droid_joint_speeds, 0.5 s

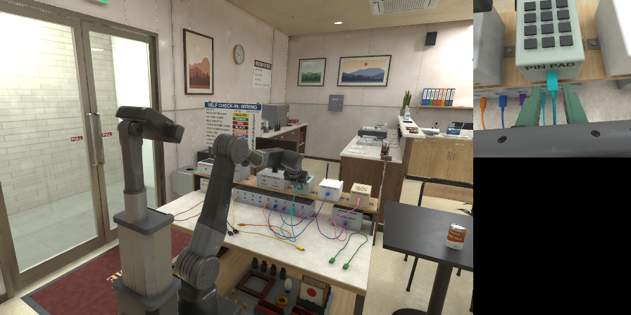R joints 9 29 66 9 45 -14, 707 -144 193, 64 1 -77, 2 -100 0, 27. Torso joints 331. Base. Camera -555 -516 656, 83 50 -24, 51 -86 2

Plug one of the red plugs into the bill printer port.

[-0.33, -0.28, 0.47, -0.31, -0.20, 0.49, 0.76, 0.000, 0.000, 0.000, 0.000]
